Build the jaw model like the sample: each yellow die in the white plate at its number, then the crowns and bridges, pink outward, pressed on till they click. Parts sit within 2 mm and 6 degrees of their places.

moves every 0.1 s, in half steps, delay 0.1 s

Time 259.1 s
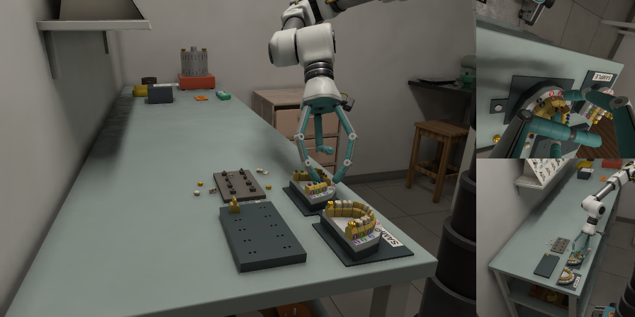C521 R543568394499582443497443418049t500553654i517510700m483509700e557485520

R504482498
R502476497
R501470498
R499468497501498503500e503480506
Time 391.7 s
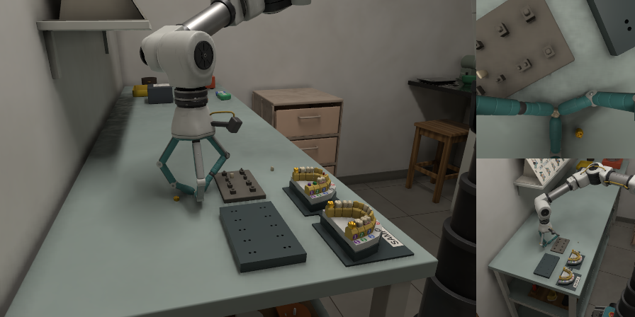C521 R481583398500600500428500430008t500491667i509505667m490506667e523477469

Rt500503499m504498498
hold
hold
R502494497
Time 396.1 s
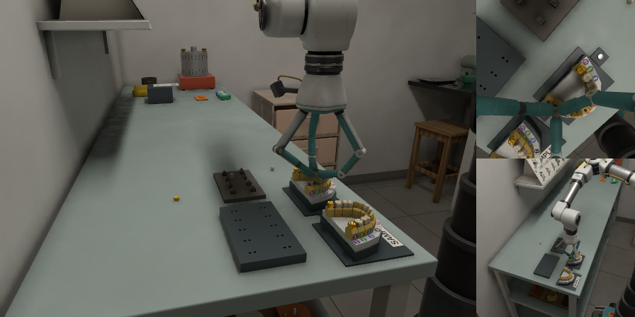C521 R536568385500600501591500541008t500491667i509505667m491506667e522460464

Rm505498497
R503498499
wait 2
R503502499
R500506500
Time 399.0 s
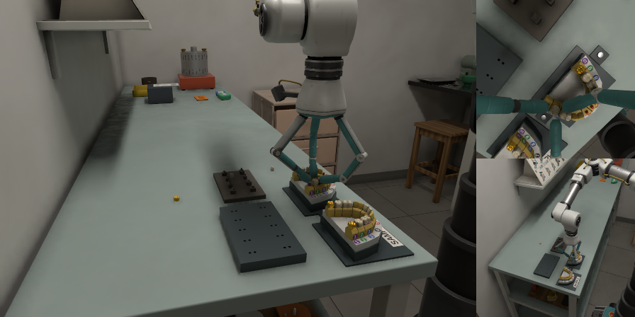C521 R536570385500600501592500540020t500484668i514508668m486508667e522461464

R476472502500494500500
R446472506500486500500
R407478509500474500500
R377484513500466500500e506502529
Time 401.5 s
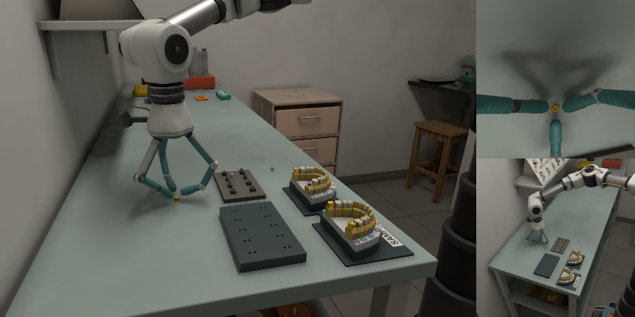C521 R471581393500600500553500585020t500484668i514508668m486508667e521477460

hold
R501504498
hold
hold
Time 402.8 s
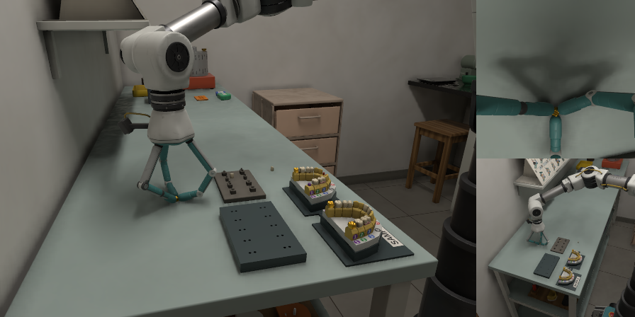C521 R471583393500600500553500585007t500491669i509505668m491505668e521478460

R503500499m505497496
Rt500502499i497498498m503499498
hold
hold
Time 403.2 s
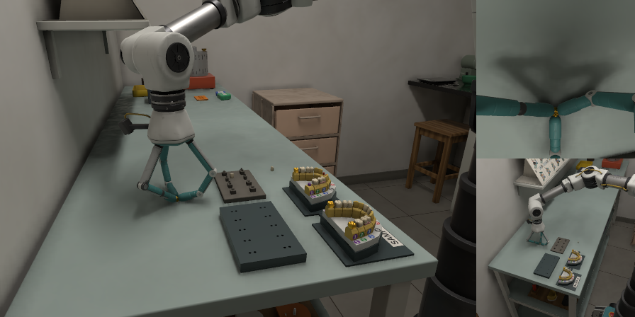C521 R471583393500600500553500585006t500491667i508505667m491504667e521479460

R503492499i497499498
R503488499
R503480499
R501474498
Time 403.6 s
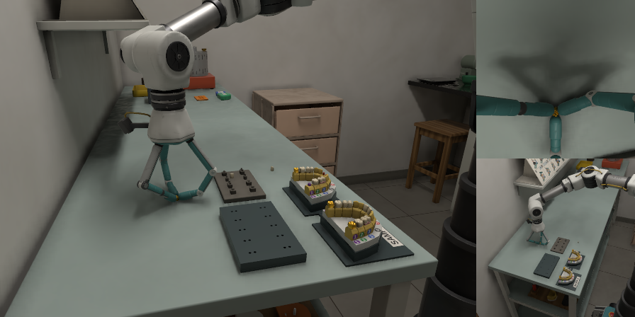C521 R471582393500600500553500585006t500491667i509505667m492505667e521478460

R501468498
R501466498
R503472499
hold
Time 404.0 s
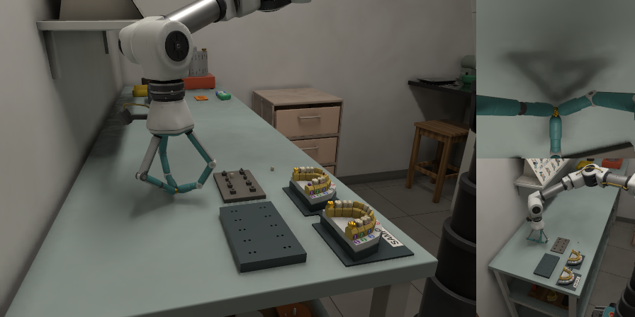C521 R471578393500600500553500585006t500491667i509505667m492505667e521476461

hold
hold
hold
R511482497500502500500e499488502
R524466495500506500500e500476509
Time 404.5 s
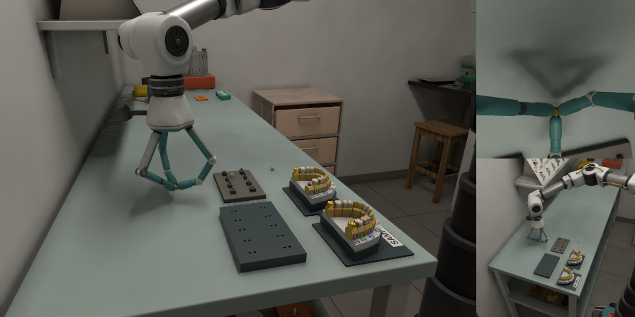C521 R471577393500600500553500585006t500491667i508505667m492505667e521475461

R551452492500512500500e502464522
R581448487500522500500e504458530
R617452481499532497500
R645458477499540497500
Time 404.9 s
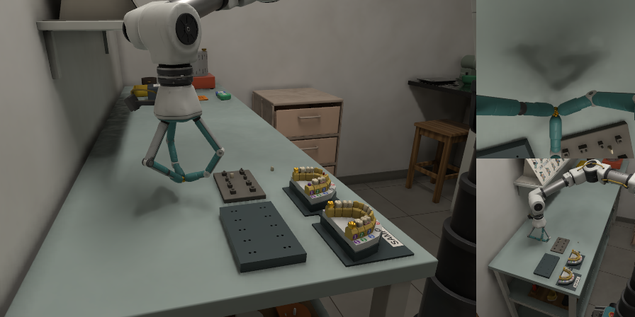C521 R477572392500600500557500582006t500491667i508505667m492505667e522470464

R662468475499544497500
R672476474499546497500
R676486474500548496500i496498498e503472506
R673492475500548496500m504498498
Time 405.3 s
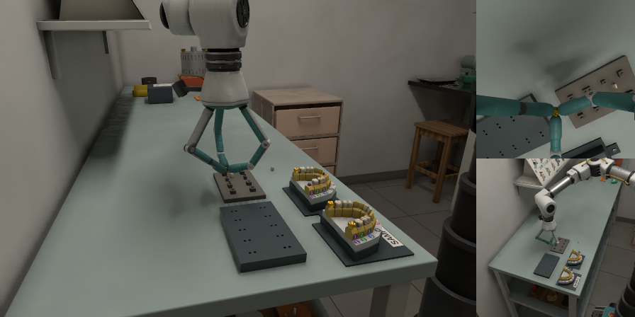C521 R499567388500600499574501568006t500491667i508505667m492505667e523464469

R659498476500544496500i497498498m503499498
R638504480502538497500i496498498m503498498
R606508484502530497500i497498498m503499498
R576512488501522498500
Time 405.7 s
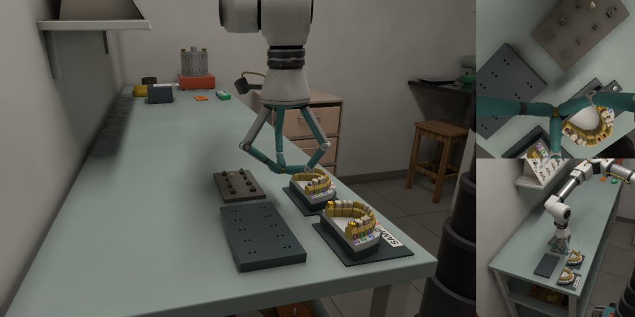C521 R524566385501600499587500549006t500491667i508505667m492505667e523460468

R548510493
hold
R511502497
hold
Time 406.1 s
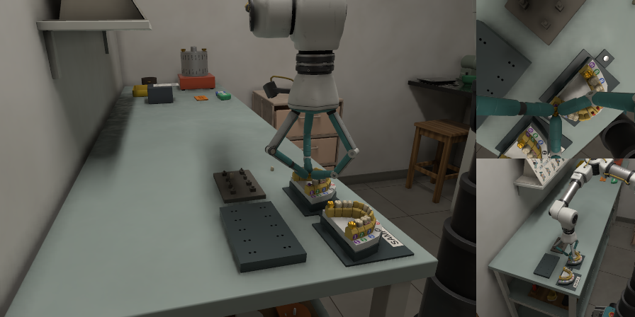C521 R533568383502600499591499540006t500491667i509505667m492505667e522461465

hold
hold
R501502498
R501508498
R501510498
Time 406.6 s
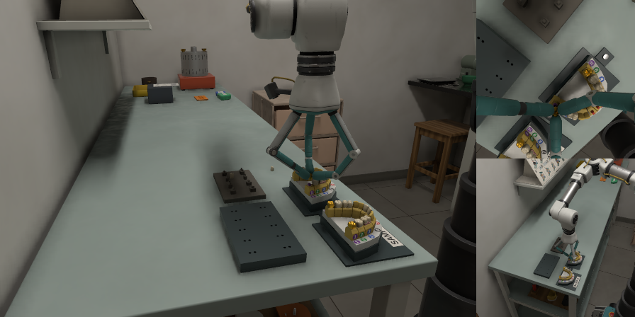C521 R534568383502600499592499540006t500491667i509505667m492505667e522461465

R503510499
R503508499
R503506499
R503504499
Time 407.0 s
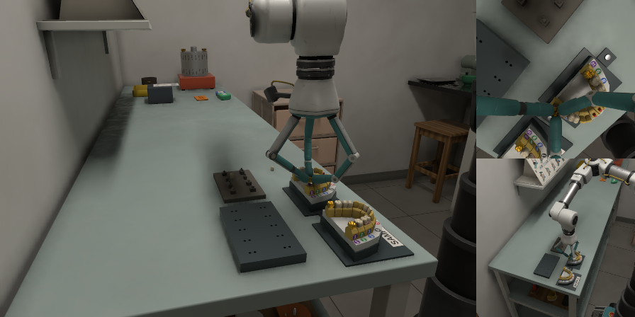C521 R534570383502600499592499540006t500491667i509505667m492505667e522462465

hold
hold
hold
hold
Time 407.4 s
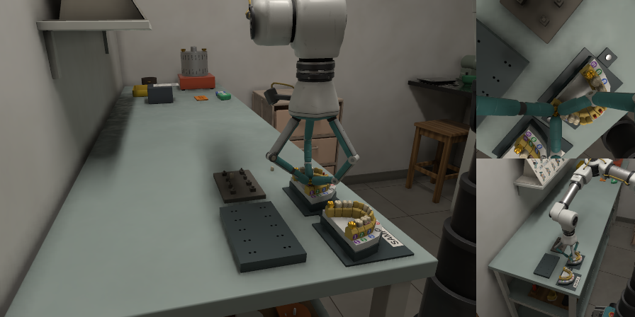C521 R534570383502600499592499540006t500491667i509505667m492505667e522463465

hold
Rt500501499i498499499m501499499
Rt500501500i499500500m501500500
Rt500499500i501500500m499500500
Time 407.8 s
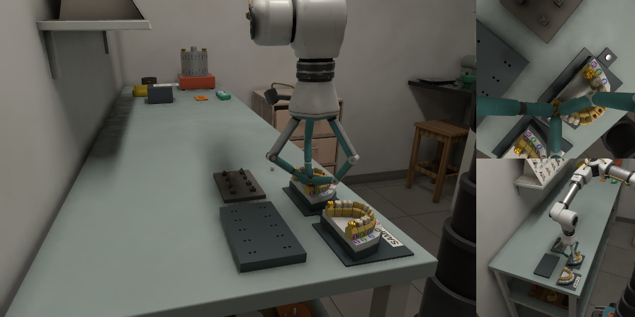C521 R534571383502600499592499540007t500491667i509505667m492505667e522463465

Rt500498500i502501500m499501500
Rt500497500i502501500m498501500
Rt500497500i503502500m497502500
Rt500495500i504502500m496502500
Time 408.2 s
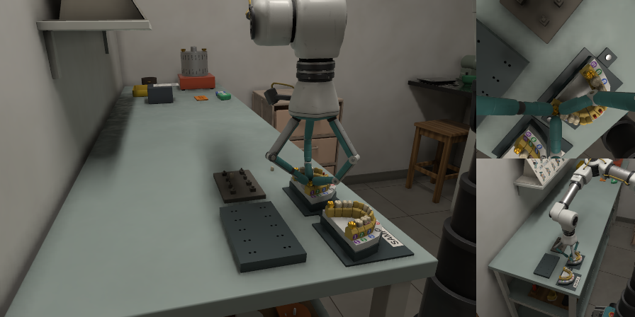C521 R534570383502600499592499540010t500489667i510506667m490506667e522463465

hold
hold
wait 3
R502494497
R502488497
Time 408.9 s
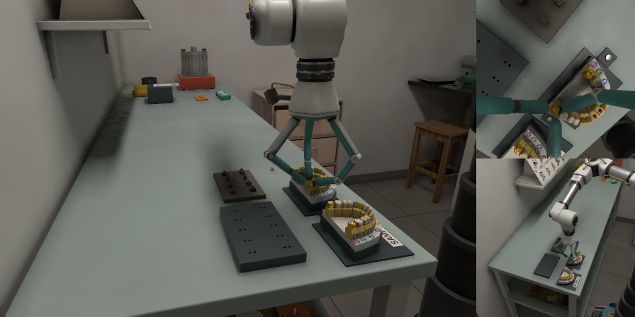C521 R534570383502600499592499540019t500484667i514508668m486508667e522463465

R502480497
R499474502
R481466517500502500500
R456460537500506500500
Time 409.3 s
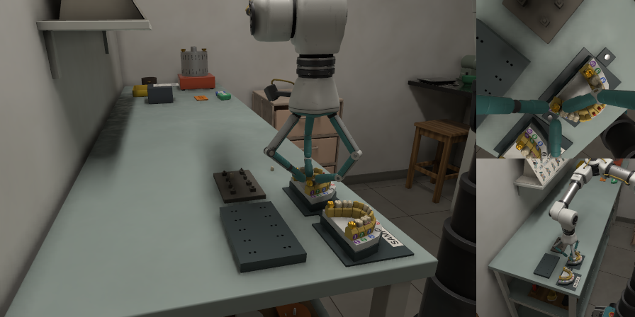C521 R534568383502600499592499540019t500484667i514508668m486508667e522462465

R422464564502510501500
R396472586502512501500e528488592
R389486593502512501500e529494586
R395496587501512503500e526498575
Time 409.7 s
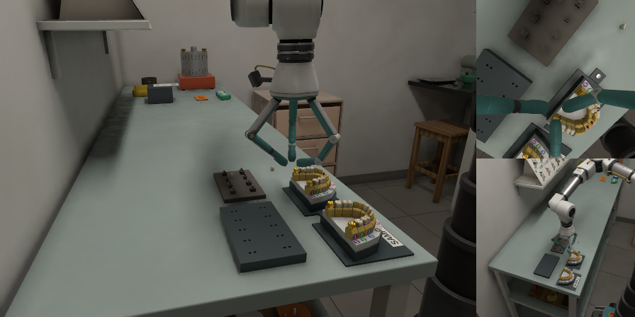C521 R524563391502600500593499536019t500484667i514508668m486508667e525459474

R417504568
R439510550501508503500
R465510529
R483506513
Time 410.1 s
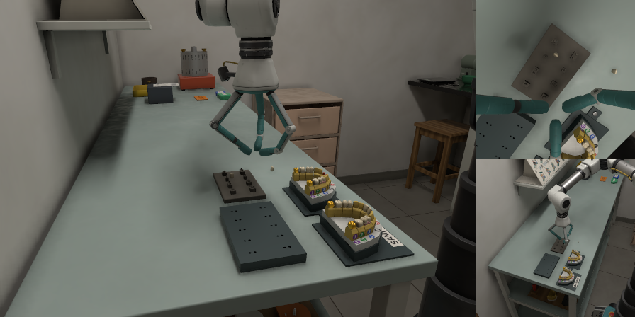C521 R509563403501600499595499532019t500484667i514508668m486508667e528459484

hold
hold
hold
Rt500504504i494497503m506497503
hold
